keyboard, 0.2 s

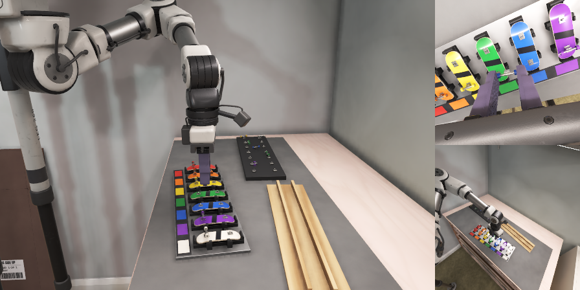R -33 288 657, 0 100 0, -3 0 -100, 24. Base. Camera 375, -1 31 95, 100 2 0

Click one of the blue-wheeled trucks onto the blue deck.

> a9 f13 s25 q6 x24
